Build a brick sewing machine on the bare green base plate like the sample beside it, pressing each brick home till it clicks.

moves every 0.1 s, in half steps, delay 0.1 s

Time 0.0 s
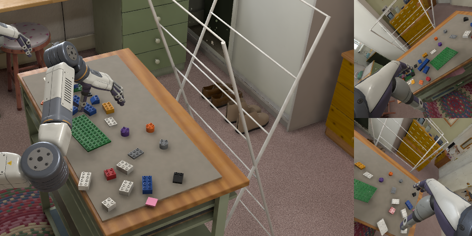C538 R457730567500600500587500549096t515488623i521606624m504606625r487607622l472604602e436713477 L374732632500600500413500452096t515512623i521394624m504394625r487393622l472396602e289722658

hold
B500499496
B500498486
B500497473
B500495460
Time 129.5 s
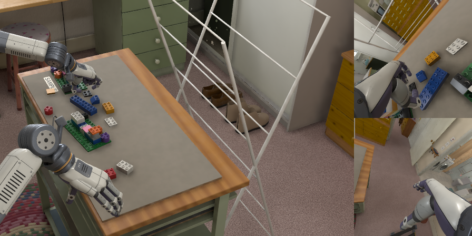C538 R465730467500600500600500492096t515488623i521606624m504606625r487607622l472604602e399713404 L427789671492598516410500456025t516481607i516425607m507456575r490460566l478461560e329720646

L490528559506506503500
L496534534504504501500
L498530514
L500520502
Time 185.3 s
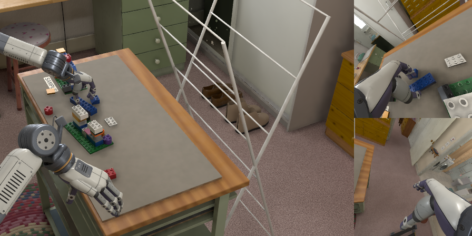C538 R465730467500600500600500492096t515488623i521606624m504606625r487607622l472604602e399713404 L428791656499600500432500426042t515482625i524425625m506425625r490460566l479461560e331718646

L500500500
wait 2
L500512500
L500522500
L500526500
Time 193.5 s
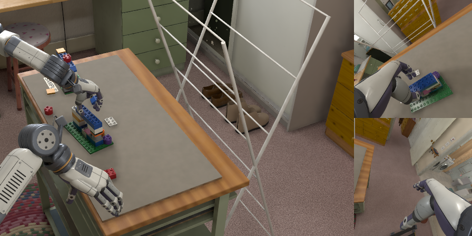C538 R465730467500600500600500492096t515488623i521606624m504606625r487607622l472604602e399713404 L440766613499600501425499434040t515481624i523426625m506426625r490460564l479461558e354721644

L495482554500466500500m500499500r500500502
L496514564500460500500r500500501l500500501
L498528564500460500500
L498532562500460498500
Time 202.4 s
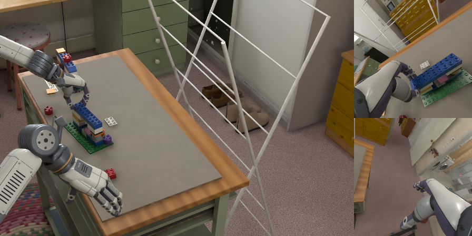C538 R465730467500600500600500492096t515488623i521606624m504606625r487607622l472604602e399714404 L427776627503600499421502439028t515476625i524432625m507432626r490459561l479460555e329717646

L500516500t505458481i498521493m499521491r499499498l500499499
L500522500t505458480i498521492r499500497l500499498
L500526500t505458480i497522492m499522490r500499497
L502530500l500499498
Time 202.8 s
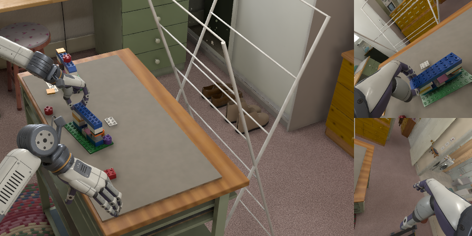C538 R465730467500600500600500492096t515488623i521606624m504606625r487607622l472604602e399714404 L427777627504600500421503439025t515473624i524433625m508433625r490459559l478459553e329717646

Lr500499498l500499498
hold
hold
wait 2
L502514500t502477493i499511497m498512496
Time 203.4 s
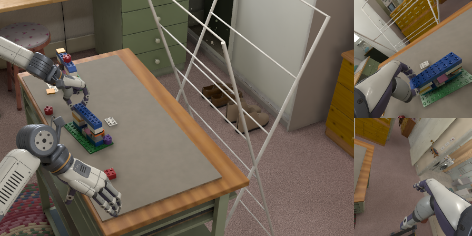C538 R465730466500600500600500492096t515488623i521606624m504606625r487607622l472604602e399714404 L427777627504600500421503439025t515473624i522433625m508433625r490458556l478458551e330717646

L502506500t500501500i500501500m500501500
L502502500t500502500i500498500m500498500
L500498500t500503500i500496500m501496500
Lt500506500i500492500m500492500r500501502l500501501
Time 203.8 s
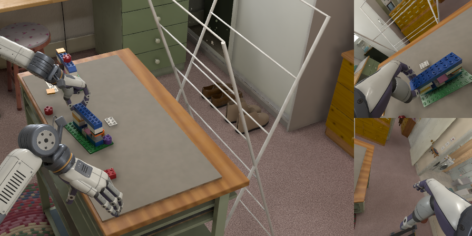C538 R465730467500600500600500492096t515488623i521606624m504606625r487607622l472604602e399714404 L427777627503600499421502439030t515476624i523432625m508432625r490458556l478458551e330717646

L500496500t500503500i500495500m499497500r500501504l500500502
L500486500t500504500i501497500m499496500l501502504
L498472502500502500500m499499500
L480460512500510500500t500501500r500502504l501502505e460502497
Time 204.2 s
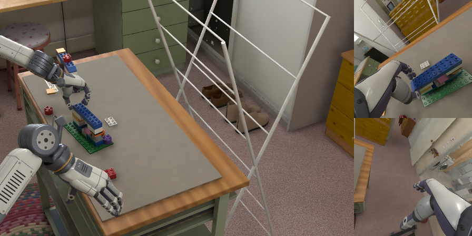C538 R465730467500600500600500492096t515488623i521606624m504606625r487607622l472604602e399714404 L427775627503600499420502440040t515481624i523426625m507426625r490459560l478459554e329717646

L461462523500518500500
L439492537500526502500m499500500r500501503l500501504
L424530545502534502500r500500502l500500502
L419554550502538502500e395482469
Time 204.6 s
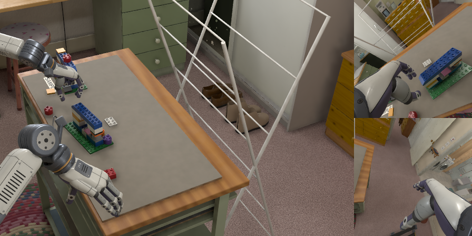C538 R465730467500600500600500492096t515488623i521606624m504606625r487607622l472604602e399714404 L418771632502600499413501451040t515481624i524426625m506426625r490460564l478461559e318716644

L419558550502538502500r500500502e410482466
L421556548500536502500r500499501e428478467
L428554543502532502500e447478473
L443548537502526500500e468486482
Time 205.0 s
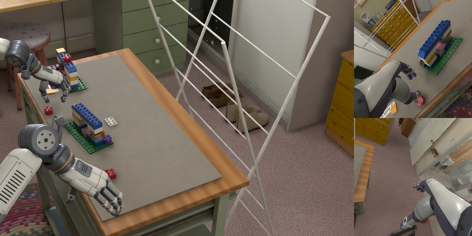C538 R465731467500600500600500492096t515488623i521606624m504606625r487607622l472604602e399714404 L402782642500600499403500475040t515481624i524426625m506426625r490460566l478461559e300712637

L458542527502520500500e483494490
L476534515502512500500
L491526505
L498514500500502500500
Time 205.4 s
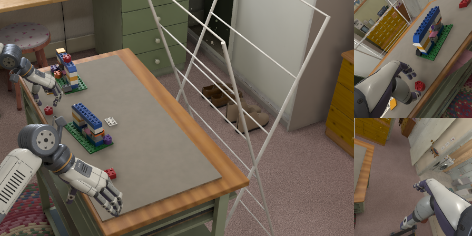C538 R465730467500600500600500492096t515488623i521606624m504606625r487607622l472604602e399713404 L394791647500600501401501487040t515481624i524426625m506426625r490460566l478461559e295711635

hold
hold
hold
hold
L502512500
